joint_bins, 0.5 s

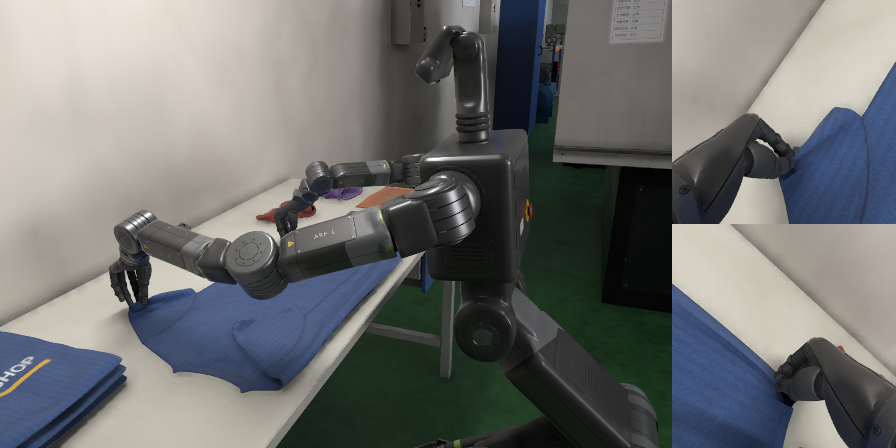R joints 70 46 -68 93 -135 66 -132, 601 -242 818, 0 0 -100, 100 -1 0, 0, tips 13 41 125, 21 53 126, 1 51 126, -12 47 122, -27 49 110. L joints 76 24 -50 41 69 -61 -23, 720 242 837, 0 0 -100, -87 50 0, 0, tips 15 -39 126, 22 -50 126, 8 -50 126, -12 -47 122, -28 -49 109. Torso joints 229. Base. Camera -161 1110 1405, 38 -86 -33, -92 -40 -3

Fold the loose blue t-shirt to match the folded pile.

128 133 129 139 124 130 133 0 128 128 128 128 128 128 128 128 128 128 128 128 128 128 128 114 168 130 227 98 105 220 0 128 128 128 128 128 128 128 128 128 128 128 128 128 128 128 129 128 128 128
